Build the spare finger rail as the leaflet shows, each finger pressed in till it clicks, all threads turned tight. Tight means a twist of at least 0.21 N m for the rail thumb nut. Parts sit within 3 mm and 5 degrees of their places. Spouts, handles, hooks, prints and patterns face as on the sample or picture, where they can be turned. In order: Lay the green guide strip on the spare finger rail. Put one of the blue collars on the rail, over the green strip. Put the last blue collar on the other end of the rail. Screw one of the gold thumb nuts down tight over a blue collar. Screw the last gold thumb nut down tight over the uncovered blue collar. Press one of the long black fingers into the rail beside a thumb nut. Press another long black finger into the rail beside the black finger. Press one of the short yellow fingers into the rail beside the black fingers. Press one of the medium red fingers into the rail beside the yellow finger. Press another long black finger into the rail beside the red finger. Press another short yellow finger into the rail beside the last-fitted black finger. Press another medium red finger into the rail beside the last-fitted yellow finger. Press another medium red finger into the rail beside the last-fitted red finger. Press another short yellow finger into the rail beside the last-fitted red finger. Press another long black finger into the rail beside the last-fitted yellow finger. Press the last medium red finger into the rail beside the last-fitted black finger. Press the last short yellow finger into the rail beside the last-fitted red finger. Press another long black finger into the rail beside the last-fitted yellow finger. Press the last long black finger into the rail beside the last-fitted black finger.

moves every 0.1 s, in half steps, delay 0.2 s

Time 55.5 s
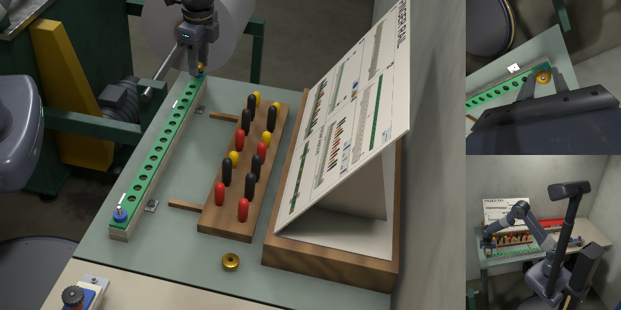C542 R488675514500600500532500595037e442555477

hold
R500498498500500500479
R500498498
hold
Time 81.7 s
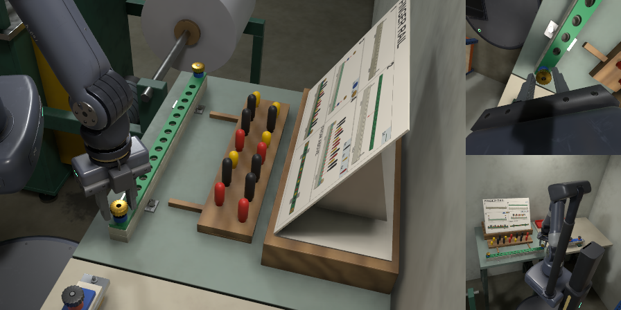C542 R460674403500600500578500563037e430537417

hold
R500498500500500500479
hold
hold
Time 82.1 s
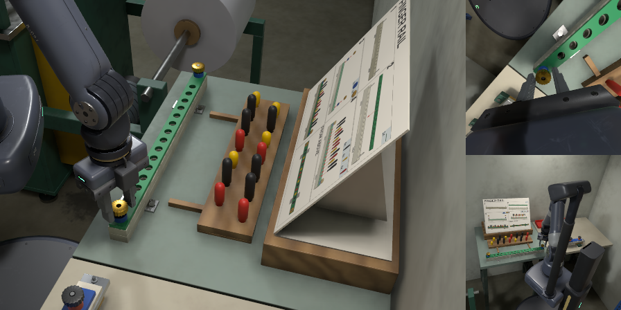C542 R460674403500600500565500576037e430537417

hold
hold
hold
R498500500500526500500
R498500500500568500500
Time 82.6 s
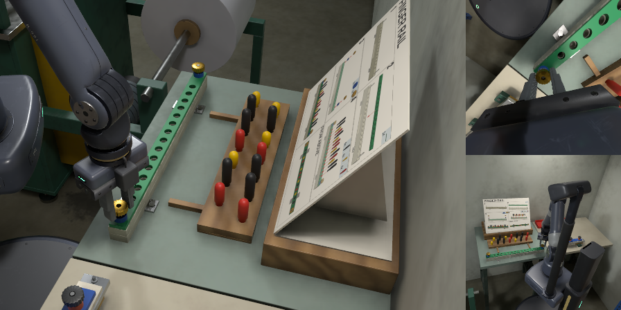C542 R460674403500600500565500576029e430537417

R498500500502598500500
R498500500502608500500
R498502500500608498500
R498502500500610498500
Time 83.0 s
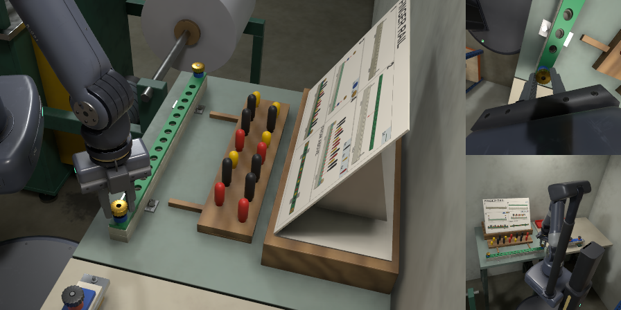C542 R460674403500600500595500531029e430537417

R498502500501610498500
R498502500501610498500
R498502500501606498500
R498502500501608498500
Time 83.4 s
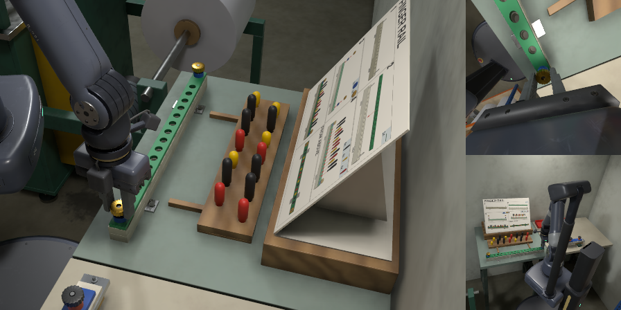C542 R460674403500600500587500451029e430537417

R498502500500606498500
R498502500500608500500
R498502500500608500500
R498502500500608500500
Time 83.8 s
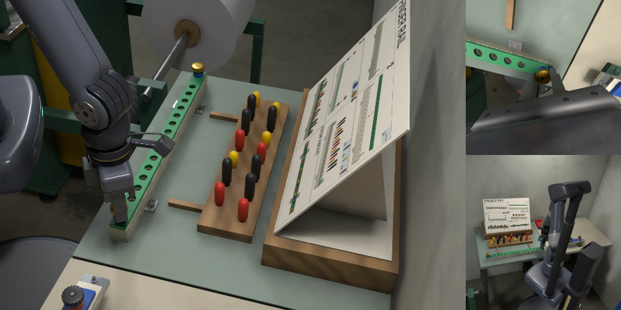C542 R460674403500600500524500403029e430537417

R498502500501606498500
R498500500501610498500
R498500500502610500500
R498500500502608500500
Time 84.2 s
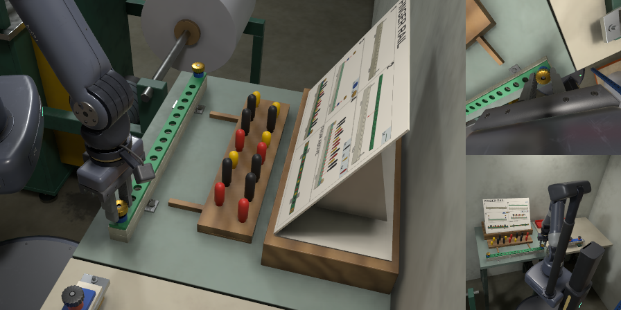C542 R460674403500600500445500416029e430537417

R498500500502606500500
R498500500501606498500
R498500500501608498500
R498500500501608498500
